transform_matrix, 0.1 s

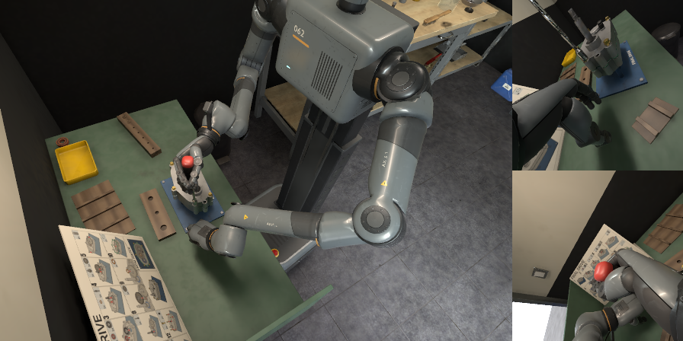R 508 11 1140, 41 91 -1, 85 -38 -36, 0, tips 19 50 120, 24 58 126, 6 49 123, -15 69 121. L 515 69 879, 0 0 -100, -22 97 0, 58, tips 16 -9 124, 27 -84 125, 6 -84 125, -13 -40 67. Base. Camera 698 392 1807, -42 -39 -82, -77 63 10
right matrix: 0.329 0.852 0.407 0.508 -0.138 -0.383 0.913 0.011 0.934 -0.357 -0.008 1.140; gripper: 0.000; thumb: 0.019 0.050 0.120; index: 0.024 0.058 0.126; middle: 0.006 0.049 0.123; ring: -0.015 0.069 0.121
left matrix: -0.975 -0.224 -0.001 0.515 -0.224 0.975 0.001 0.069 0.001 0.002 -1.000 0.879; gripper: 0.058; thumb: 0.016 -0.009 0.124; index: 0.027 -0.084 0.125; middle: 0.006 -0.084 0.125; ring: -0.013 -0.040 0.067
base: 0.000 0.000 0.000

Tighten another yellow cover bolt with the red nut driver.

right matrix: 0.314 0.772 0.552 0.513 -0.201 -0.514 0.834 0.010 0.928 -0.373 -0.006 1.142; thumb: 0.018 0.052 0.119; index: 0.023 0.045 0.122; middle: 0.006 0.050 0.123; ring: -0.014 0.067 0.121
left matrix: -0.975 -0.224 0.000 0.513 -0.224 0.975 0.000 0.071 0.000 0.000 -1.000 0.880; thumb: 0.017 -0.009 0.123
base: 0.000 0.000 -0.001
